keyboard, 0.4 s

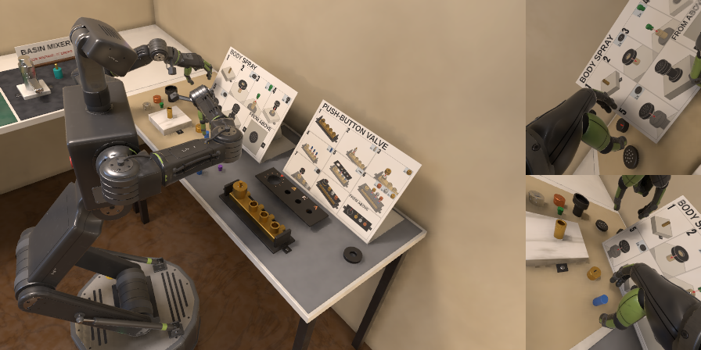R -145 963 1349, 2 100 0, 16 0 99, 64, tips 15 7 124, 24 86 126, 6 86 126, -10 40 65, -21 39 59. L -190 873 1548, 21 93 31, -90 30 -30, 56, tips 15 -11 124, 24 -82 125, 6 -83 125, -10 -40 66, -22 -39 60. Base. Camera 1037, 5 66 75, 100 -8 0

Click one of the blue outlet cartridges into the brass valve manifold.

R> a2 f11 x14 thumb 0 13 0 index 0 -11 0 middle 0 -12 0
